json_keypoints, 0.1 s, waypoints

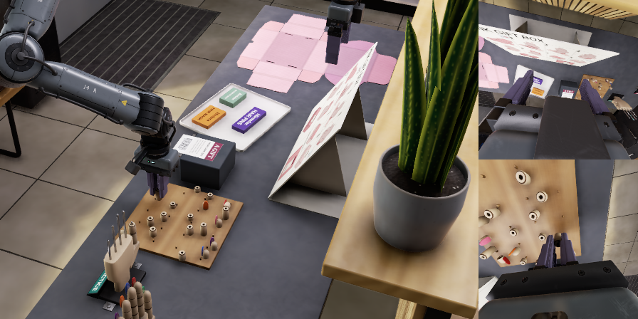R 238 -341 55, 0 1 -100, -100 0 0, 14. L 575 -54 377, 0 0 -100, 0 -100 0, 94. Base. Camera 821 -1441 1163, -25 73 -63, 94 35 3
{"right": {"points": [237.0, -341.4, 174.9, 254.6, -340.8, 55.0, 220.4, -340.8, 54.9]}, "left": {"points": [575.1, -53.8, 496.5, 575.2, -110.8, 376.5, 575.1, 3.2, 376.5]}, "base": [0.0, 0.0, 0.000]}

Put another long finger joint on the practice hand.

{"right": {"points": [244.0, -358.6, 214.9, 254.5, -359.5, 95.0, 234.5, -359.6, 94.9]}, "left": {"points": [575.1, -54.0, 496.6, 575.2, -111.0, 376.6, 575.1, 3.0, 376.6]}, "base": [-0.1, -0.6, 0.000]}
